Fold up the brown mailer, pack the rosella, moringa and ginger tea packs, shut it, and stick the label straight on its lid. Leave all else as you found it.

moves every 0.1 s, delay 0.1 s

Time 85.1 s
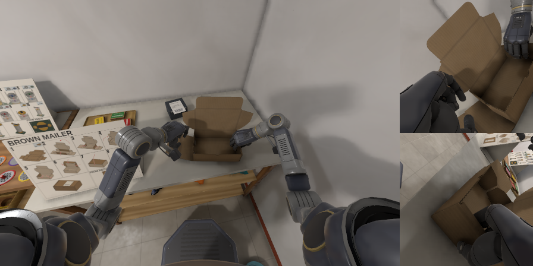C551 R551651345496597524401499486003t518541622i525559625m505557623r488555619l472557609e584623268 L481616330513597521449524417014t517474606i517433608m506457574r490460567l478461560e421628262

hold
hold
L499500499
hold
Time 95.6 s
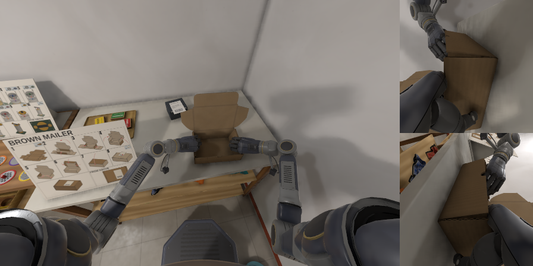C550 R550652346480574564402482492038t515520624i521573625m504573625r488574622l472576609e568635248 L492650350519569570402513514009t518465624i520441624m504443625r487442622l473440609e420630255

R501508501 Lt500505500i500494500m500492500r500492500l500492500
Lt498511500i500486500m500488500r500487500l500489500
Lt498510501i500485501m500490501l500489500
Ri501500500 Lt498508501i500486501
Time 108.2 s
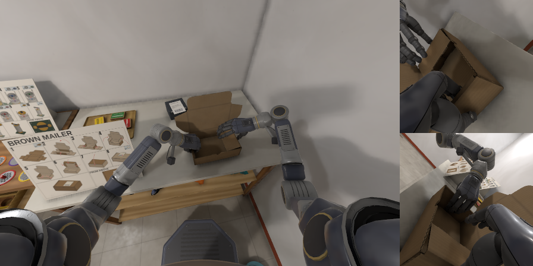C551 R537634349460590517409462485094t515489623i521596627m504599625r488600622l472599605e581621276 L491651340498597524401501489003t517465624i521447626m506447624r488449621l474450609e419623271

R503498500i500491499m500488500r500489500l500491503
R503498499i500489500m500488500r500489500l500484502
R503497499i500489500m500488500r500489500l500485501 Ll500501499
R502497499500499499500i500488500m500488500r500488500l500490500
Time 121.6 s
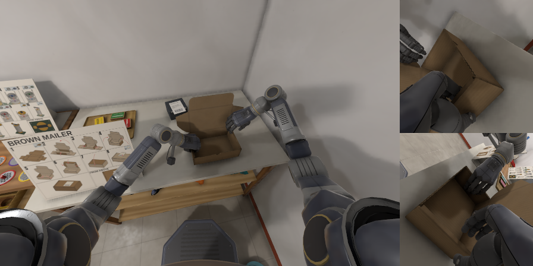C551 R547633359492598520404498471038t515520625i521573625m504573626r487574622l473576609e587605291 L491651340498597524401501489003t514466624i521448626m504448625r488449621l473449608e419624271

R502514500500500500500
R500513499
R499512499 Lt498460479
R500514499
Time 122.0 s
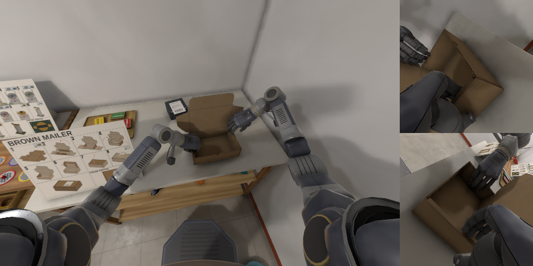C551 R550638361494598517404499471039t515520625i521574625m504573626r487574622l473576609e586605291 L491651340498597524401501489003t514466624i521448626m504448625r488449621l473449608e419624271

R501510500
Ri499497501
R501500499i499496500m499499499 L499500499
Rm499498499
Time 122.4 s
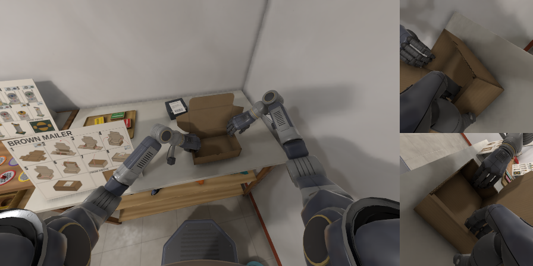C551 R549641361494598516404499471040t515520625i521576626m504575626r487574622l473576609e585606290 L491651340498597524401501489003t514466624i521448626m504448625r488449621l473449608e419623271

R501499498500501499500
R497496495500507499500i500495500e505504493
R494490491500512500500
R497480489500509501500i500496499
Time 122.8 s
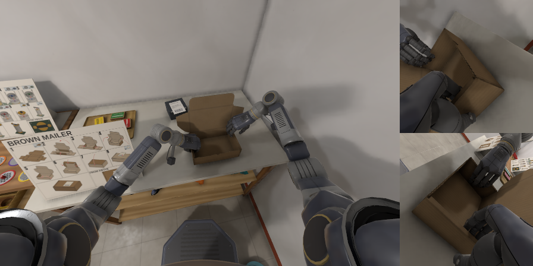C551 R549640359496599517402500478038t515520625i521572626m503573625r487574622l473576609e586607289 L491651340498597524401501489003t514466624i521448626m504448625r488449621l473449608e419623271

R502475489i500501500
R509484489m501501501
R513497489i500503500 Lt499460479i497529483r501507496
R509507493500500500500
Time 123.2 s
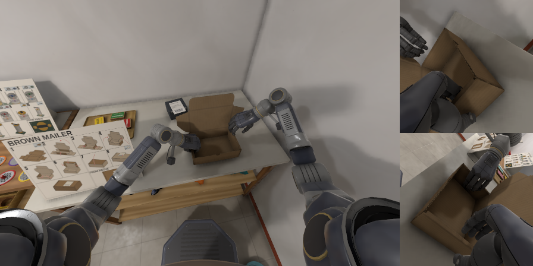C551 R551633355496598517401499483038t515520625i521572626m504573625r487574622l473576609e589609285 L491651340498597524401501489003t514466624i521448626m504448625r488449621l473449608e419624271

R503512497
R500512499
R499512499
R500516499i501501501
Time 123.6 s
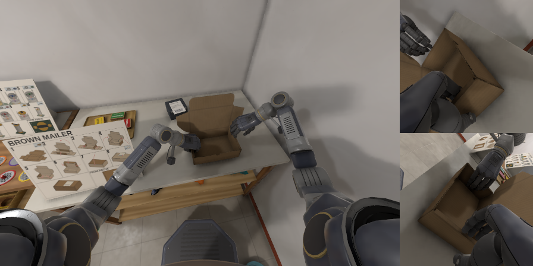C550 R552636354495598517401498483038t515520625i520572624m504574626r487574622l473576609e589611283 L491651340498597524401501489003t514466624i521448626m504448625r488449621l473449608e419624272

R501520500
R501520500i502503502
R502519500
Ri502505503
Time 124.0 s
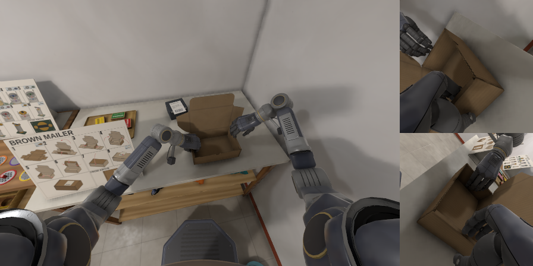C550 R552637355493598518402496483037t515520625i520570624m504574626r487574622l473576609e589611284 L491651341498597524401501489003t514466624i521448626m504448625r488449621l473449608e419624273

hold
R502517500i502506503 Lt499469487i498523488m500503499r501505498
R502506498i502507503 Lt499489497i499508497m500501500r500502499
R502493495500502496500 Lt500501500i500499500m500499500r500499500l500499500
R502480490501505498500i503507502 Lt500502500i500498500m500498500r500498500l500497500
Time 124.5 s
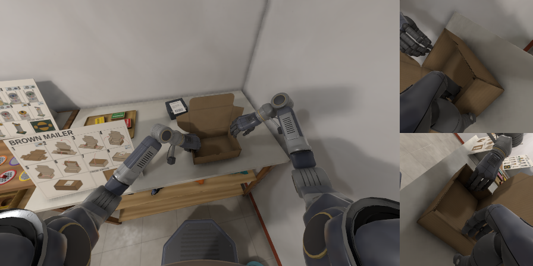C550 R552636355494598517401496483038t515520625i520572625m504574626r487574622l473576609e589611284 L491651340498597524401501489004t515467625i521448626m504447625r488449621l473449608e419623272

R503467485503508500500i500499500e509501490 Lt499502499i500497500m500496500r500496500l500496500
R505467479503512502500i499497499 Lt499503499i500496500m500495500r500495500l500495500
R506473476503516504500i498496499 Lt500509500i500486499m500487500r500486500l499486501
R504481475503518505500i499498499 Lt500512500i500481499m500483500r500482501l499484501
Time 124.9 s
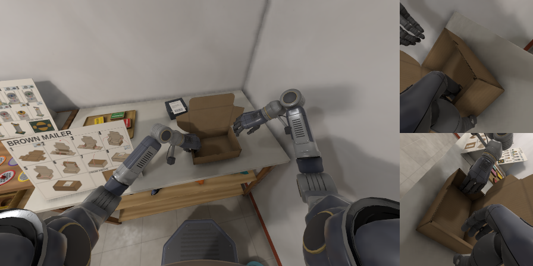C551 R554625348496598520400497495040t515520625i522575627m504574626r487574622l473576609e592613278 L491651340498597524401501489011t514470624i521444626m504444625r488445621l473445608e419623271

R500488474501518504500 L500498499t501508500i500486500l500484501
R495496473499517504500 L500486499r500492500l501490500
R490503471498517505500 L499473499
R487509470496517505500 L499465499
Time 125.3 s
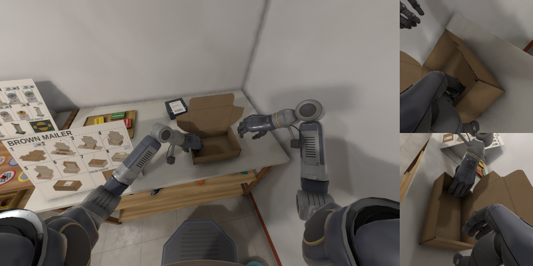C551 R554620337495597523403490522039t515520625i521573626m504574626r487574622l473576609e589622266 L491648340498597524401501489038t515480624i521427626m504427625r488427622l472426610e418623272

R486513470495516505500 L499463498500499500500
R486515470495516505500 L497464494500495499500
R486515470495517505500 L494467489501490498500
R486514470495517504500 L491472484501486497500
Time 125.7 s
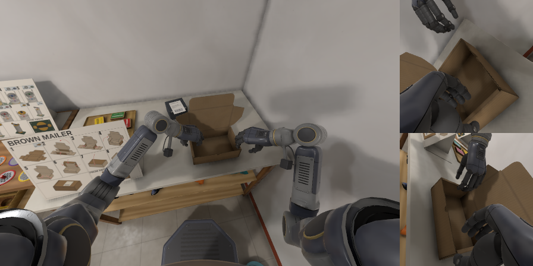C551 R548625324493598519413484547039t515520625i521573626m504574626r487574622l473576609e575632251 L491633339498597524401501486039t515480624i521426626m504427625r488426621l473424609e417618278

R486513470496517504500 L490477480501483497500
R486513471496516505500 L488480479501482497500e497506487
R487512474496514504500 L486484478500483496500
R492507484497508502500 L480492477499484495500
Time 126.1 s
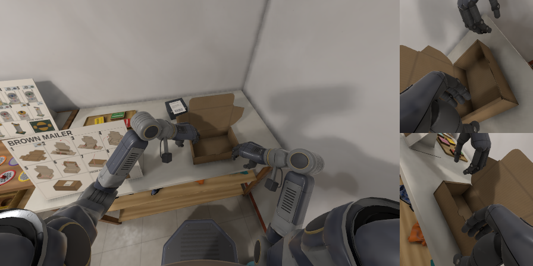C551 R542631312490598515430482569039t515520625i521573626m504574626r487574622l473576609e549637236 L486622331496597525408506462039t515480624i521426626m504427625r488426621l473424609e416621274

R498502494 L473501475498484494500
R501501499 L468511473496485493500
L464518472495487493500
L464519474495489493500
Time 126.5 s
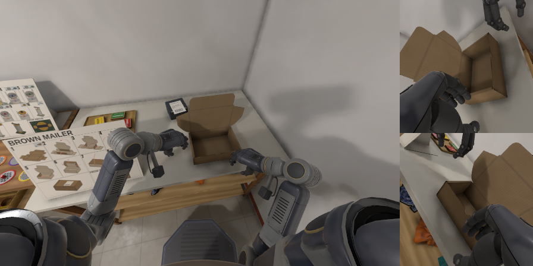C551 R540633308489599513435483574039t515520625i521573626m504574626r487574622l473576609e539635231 L475622321500598521421513441039t515480624i521426626m504427625r488426621l473424609e420630255

L467518476495490493500
L470518478496491494500
L472517479496492495500
L480513484497494496500
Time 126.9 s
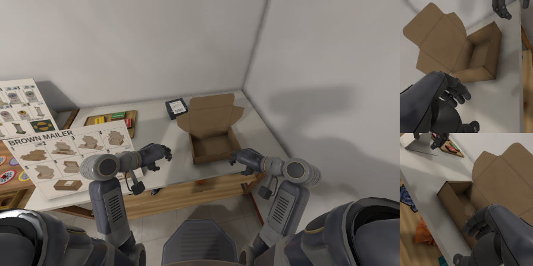C550 R540633308489599513435483574039t515520625i521573626m504574626r487574622l473576609e539635232 L460630311508598516434517427039t515480624i521427626m504427625r488426621l473424609e452636234

L491506492
hold
hold
hold
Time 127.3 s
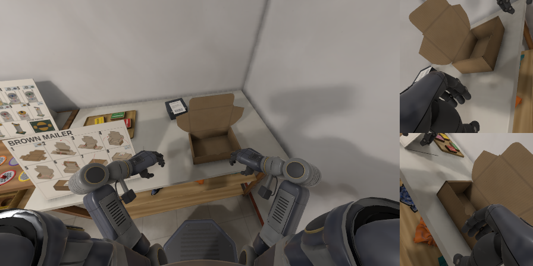C550 R540633308489599513435483574039t515520625i521573626m504574626r487574622l473576609e539635231 L455633306511598514438518423039t515480624i521427626m504427625r488426621l473424609e463635233

R500498499e498498500 L500499499e500498501
R500493499e498493500 L500494499e500493501
R500486499e498486500 L500487499e500487500
R500480499e500481500 L500481499e499482500
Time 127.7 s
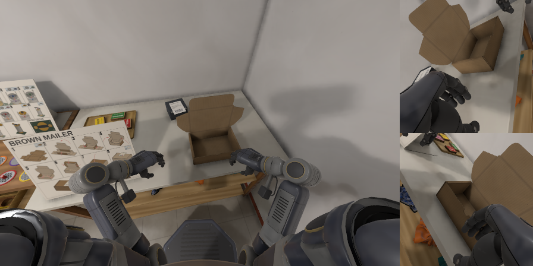C550 R540633308489599513435483574039t515520625i521573626m504574626r487574622l473576609e539635232 L455633306511598514438517423039t515480624i521427626m504427625r488426621l473424609e463634233

R500476499e504480501 L500476499e495481501
R500474499e508481503 L500473499e490482502
R500476499e505481502 L500476499e493481501
R500479499e500480500 L500479499e499480500
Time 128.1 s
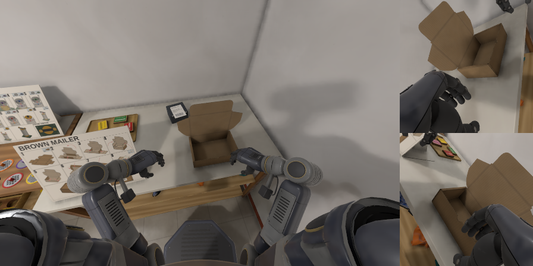C550 R540632308489599513435483574039t515520625i521573626m504574626r487574622l473576609e541636233 L455632306511598514438517423039t515480624i521427626m504427625r488426621l473424609e460635233

R500480499e499479499 L500480499e501479500
R500480499e499479499 L500480499e501479500
R500480499e499479499 L500480499e501479500
R500480499e498479499 L500480499e501479500
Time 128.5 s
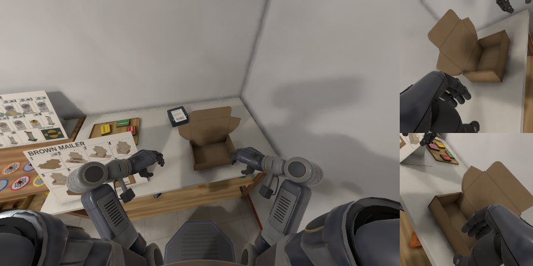C550 R540632308489599513435483574039t515520625i521573626m504574626r487574622l473576609e541636233 L455632306511598514438518424039t515480624i521427626m504427625r488426621l473424609e460635233

R500479499e499479500 L500479499e500479501
R500479499e500479500 L500479499e500479501
R500479498e500479500 L500479499e500480500
R500479498e500480500 L500479499e500480500
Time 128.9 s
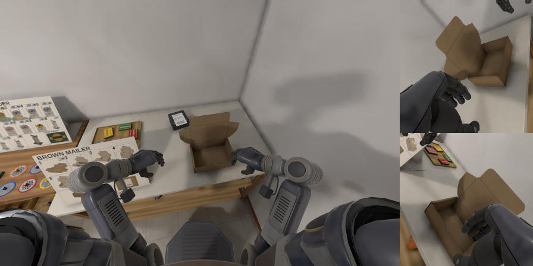C550 R540632308489599513435483574039t515520625i521573626m504574626r487574622l473576609e541636233 L455632306511598513438517423039t515480624i521427626m504427625r488426621l473424609e460635233

R500481499e498480499 L500481499e502479500
R500485499e493478497 L500485499e510478499
R500491499e492484497 L500492499e511483499
R500497499
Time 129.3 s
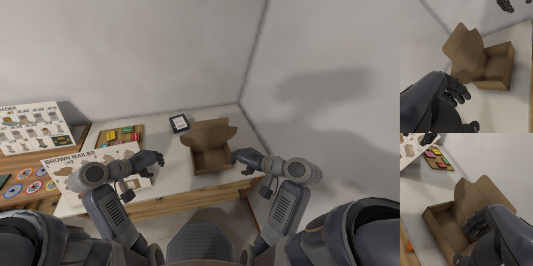C550 R540633308489599513435483574039t515520625i521573626m504574626r487574622l473576609e539635232 L455633306511598514438518424039t515480624i521427626m504427625r488426621l473424609e462635233

hold
hold
hold
hold
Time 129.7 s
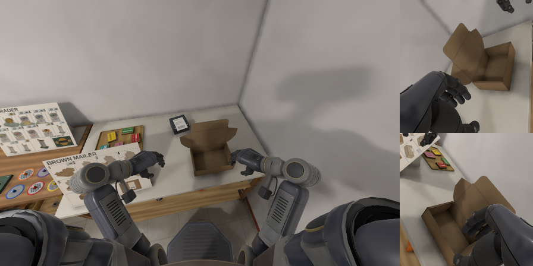C550 R540633308489599513435483574039t515520625i521573626m504574626r487574622l473576609e538635232 L455634307511598514438518423039t515480624i521427626m504427625r488426621l473424609e463635233

B501503493
B503508481
B505515466
B507521453
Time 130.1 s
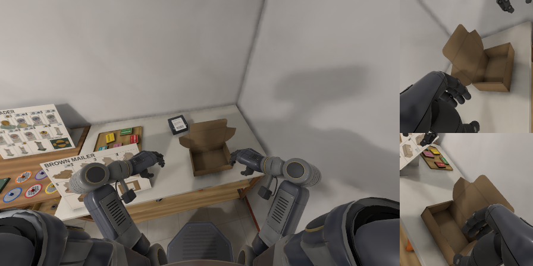C550 R540633308489598513435483574039t515520625i521573626m504574626r487574622l473576609e537635232 L454633307511598514438518423039t515480624i521427626m504427625r488426621l473424609e462635234

B509525443
B510528436
B511530430
L501499499 B511530428
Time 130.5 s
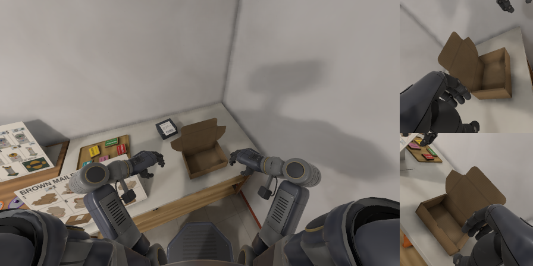C550 R540633308489599513435483574039t515520625i521573626m504574626r487574622l473576609e538635232 L455634307511598514438518423039t515480624i521427626m504427625r488426621l473424609e463635233

B511530430
B510528435
B509525443
B508520453
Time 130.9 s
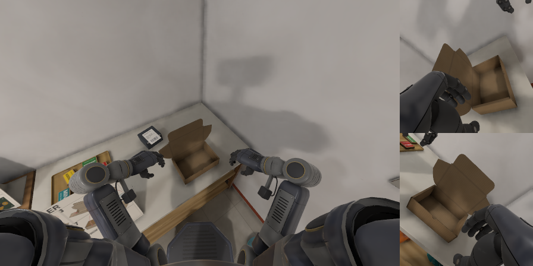C550 R540633308489599513435483574039t515520625i521573626m504574626r487574622l473576609e537635231 L455633306511598514438518423039t515480624i521427626m504427625r488426621l473424609e462635234

B506515465
B503508479
hold
hold
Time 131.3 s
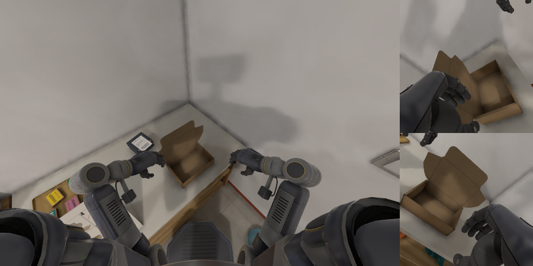C551 R540633307489599513435483574039t515520625i521573626m504574626r487574622l473576609e539635231 L455634306511598513438518423039t515480624i521427626m504427625r488426621l473424609e464635232

hold
hold
hold
hold
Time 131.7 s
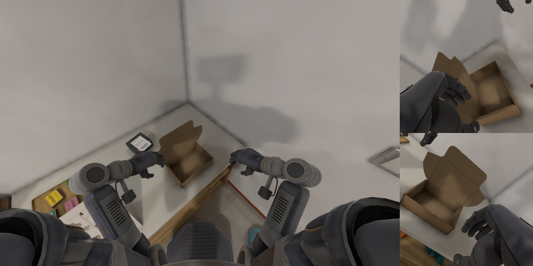C550 R540633308489598513435483574039t515520625i521573626m504574626r487574622l473576609e538635232 L455633306511598514438518423039t515480624i521427626m504427625r488426621l473424609e463635233

Le496501498
Le491501495
Le489501494
Le489501494
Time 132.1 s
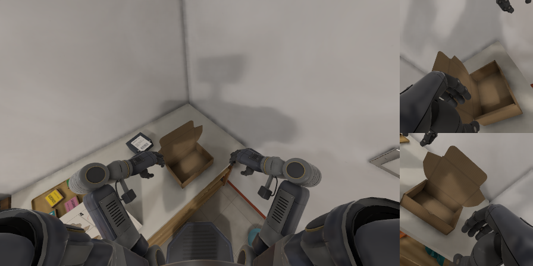C550 R540633308489599513435483574039t515520625i521573626m504574626r487574622l473576609e538635231 L455633306511598513438517423039t515480624i521427626m504427625r488426621l473424609e461635231

Le490502495
hold
Le493501496
hold
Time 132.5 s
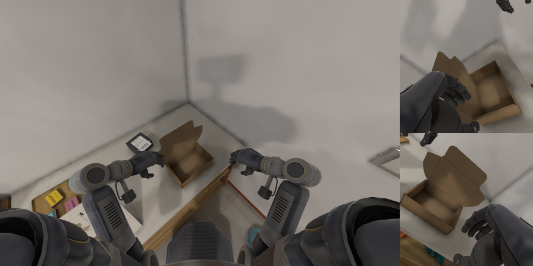C550 R540633308489599513435483574039t515520625i521573626m504574626r487574622l473576609e539635232 L455633306511598514438518424039t515480624i521427626m504427625r488426621l473424609e458635230

Le492500496
hold
Le493501497
hold
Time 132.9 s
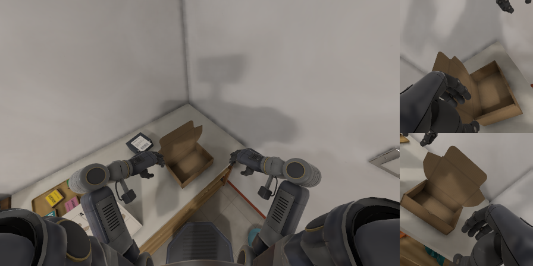C550 R540633308489599513435483574039t515520625i521573626m504574626r487574622l473576609e538635232 L455633306511598514438517424039t515480624i521427626m504427625r488426621l473424609e455636228

Le494500498
hold
Le494500497
hold
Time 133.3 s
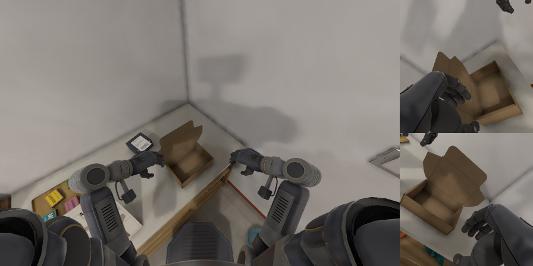C550 R540633308489599513435483574039t515520625i521573626m504574626r487574622l473576609e538635232 L455633306511598514438518424039t515480624i521427626m504427625r488426621l473424609e452636227

Le494500497
hold
Le494500497
hold
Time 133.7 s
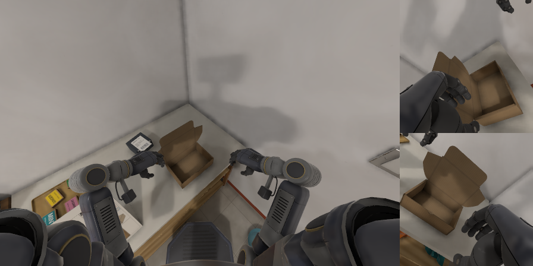C550 R540633308489599513435483574039t515520625i521573626m504574626r487574622l473576609e538635232 L455633306511598514438518424039t515480624i521427626m504427625r488426621l473424609e450636226

Le493500497
hold
Le492500497
hold
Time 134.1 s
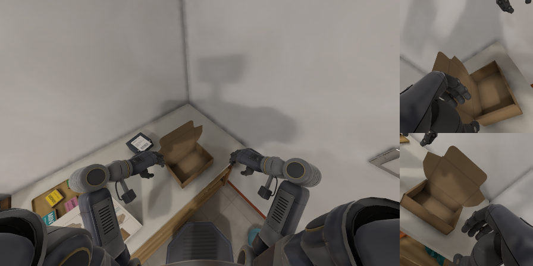C550 R540633308489599513435483574039t515520625i521573626m504574626r487574622l473576609e538635232 L455633306511598514438518424039t515480624i521427626m504427625r488426621l473424609e447636225

Lt500501501i500498500m500498500r500498500l500498500e491499496
L501503499500494500500t500510501i500490500m500490500r500490500l500489500
L503509499499487500500t500514500i500486500m500486500r500485500l500485499
L503512498498483500500l500489499
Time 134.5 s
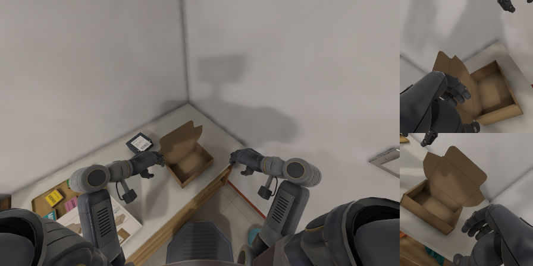C550 R540633308489599513435483574039t515520625i521573626m504574626r487574622l473576609e538635231 L455634306510599514441517421045t515483625i521423626m504423626r488423621l473420610e443635222

L503512497499482500500m500494500
L503512498499482500500
L503513499499482500500
L503512499499482501500
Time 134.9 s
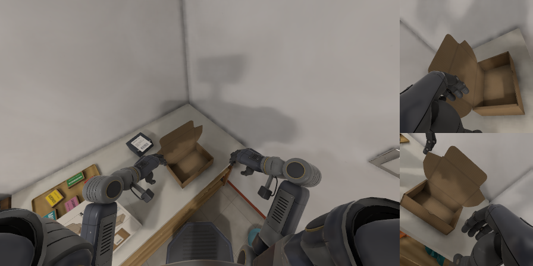C550 R540633308489599513435483574039t515520625i521573626m504574626r487574622l473576609e538635232 L456639306507599513461515409067t515494624i521412626m504412625r487411621l473409609e437630209

L503512499498482501500
L502512499498482500500
L502513498499481500500
L501513498499481500500
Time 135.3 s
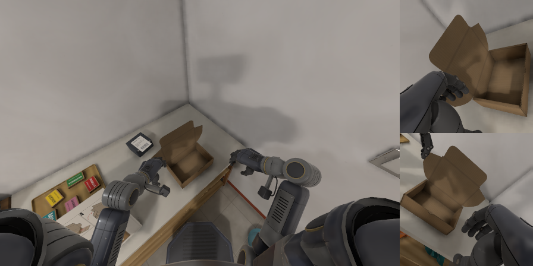C550 R540633308489599513435483574039t515520625i521573626m504574626r487574622l473576609e538635232 L457645306503599512486512402067t515494624i521412626m504412626r487411621l473409609e435627205

L501512498499482500500
L500512498499482501500
L499512498499482501500
L497512497500482500500e499503506
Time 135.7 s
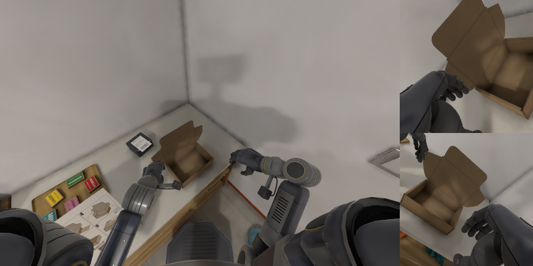C550 R540633308489599513435483574039t515520625i521573626m504574626r487574622l473576609e538635232 L457651305499599511518511402067t515495624i521412626m504412626r487411621l473409609e435627204

L496512496500481500500e499503505
L492511494501482501500
L488510493502482501500
L483509492502482500500
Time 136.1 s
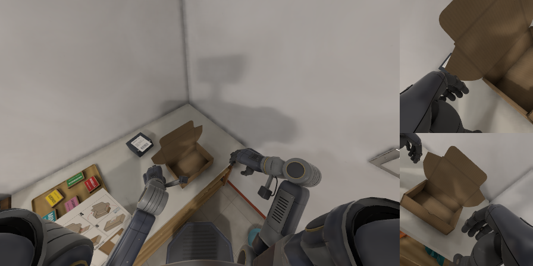C550 R540633308489599513435483574039t515520625i521573626m504574626r487574622l473576609e538635232 L455656304495599510544511411067t515495624i521412626m504412626r488411621l473409609e435628206

L480506494501482500500
L478504496501482499500
L477502498501482499500
L476501498501482499500
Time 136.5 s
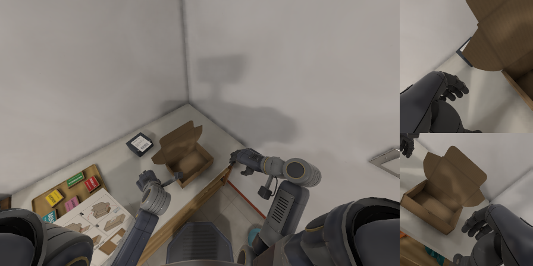C550 R540633308489599513435483574039t515520625i521573626m504574626r487574622l473576609e538635232 L446659302493599511567513427067t515495624i521412626m504412626r488411621l473409609e437628205

L476500499500482499500
L476500500500482499500
L475500502501482498500
L474500503501482498500
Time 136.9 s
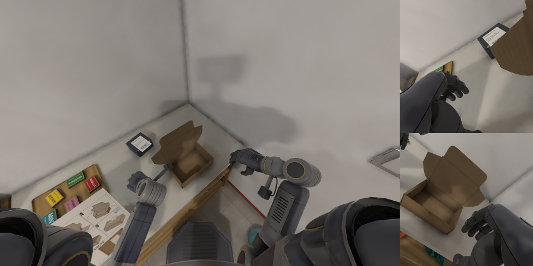C550 R540633308489599513435483574039t515520625i521573626m504574626r487574622l473576609e538635232 L436660302492599510585512448067t515495624i521412626m504412626r488411621l473409609e441630209

L474499505500482499500
L474499508500482499500
L473500511501482498500
L473500514501482498500
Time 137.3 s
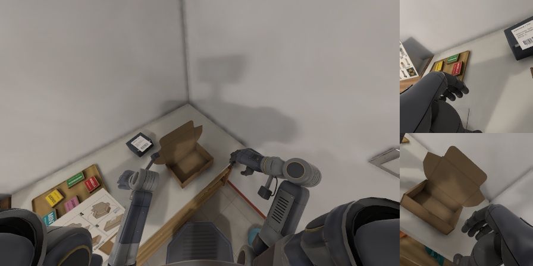C550 R540633308489599513435483574039t515520625i521573626m504574626r487574622l473576609e538635232 L426660304492599508595510470067t515495624i521412626m504412626r488411621l473409609e445634218

L472499516500482499500
L471499518500482499500
L471499521501482498500
L471499523501482498500
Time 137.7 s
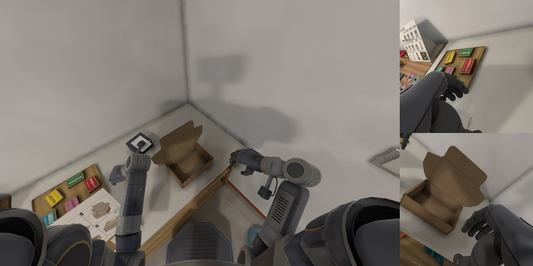C550 R540633308489599513435483574039t515520625i521573626m504574626r487574622l473576609e538635232 L412660312493600507600507501067t515495624i521412626m504412626r488411621l473409609e447637234

L471499524501482499500
L471500523501482499500
L470500522501482498500
L466500518500482498500
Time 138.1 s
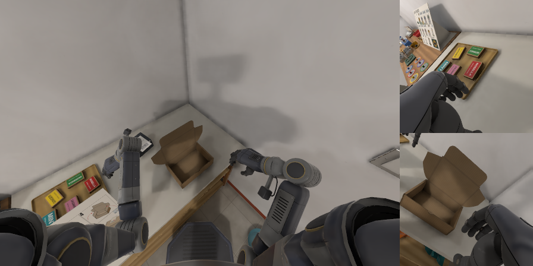C550 R540633308489599513435483574039t515520625i521573626m504574626r487574622l473576609e538635231 L401660321494600506597505525067t515495624i521412626m504412626r488411621l473409609e444635254

L463501514500483499500
L458504506500483499500
L453506497500484498500
L452508487500487498500
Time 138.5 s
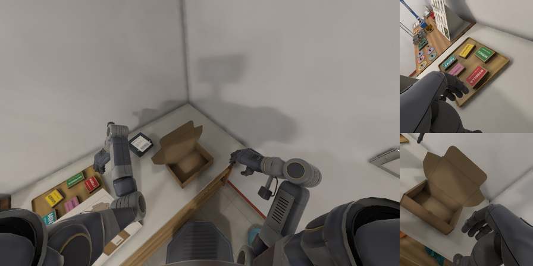C551 R540633307489599513435483574039t515520625i521573626m504574626r487574622l473576609e538635231 L382661329495600504585502553067t515495624i521412626m504412626r488411621l473409609e439629271

L454508479499490498500
L455509474499491499500
L456509473499492499500
L460508475499493499500
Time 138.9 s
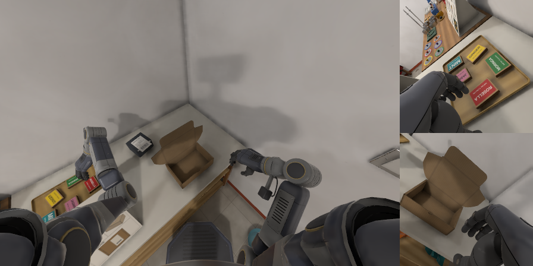C551 R540633307489599513435483574039t515520625i521573626m504574626r487574622l473576609e538635231 L362665321498600502574500567067t515495624i521412626m504412626r488411621l473409609e430625276

L466507479499494499500
L478504486499496499500
L492501494
hold
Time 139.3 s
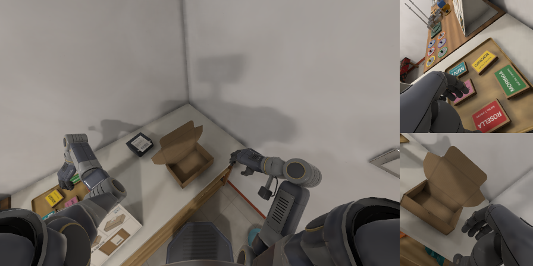C551 R540633307489599513435483574039t515520625i521573626m504574626r487574622l473576609e539635231 L347669313501600500568499574067t515495624i521412626m504412626r488411621l473409609e422621278

L502499500500500501500
hold
hold
L501509499
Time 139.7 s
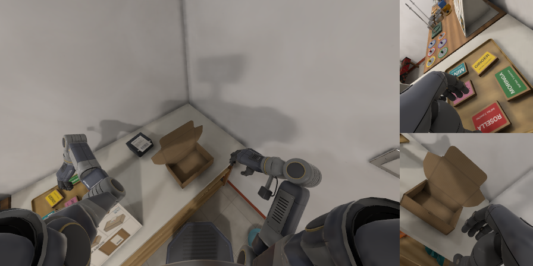C551 R540633307489599513435483574039t515520625i521573626m504574626r487574622l473576609e538635231 L346669313500600500568500574067t515495624i521412626m504412626r488411621l473409609e422621278

L502523499
L502533500500499500500
L501536500
L501532500
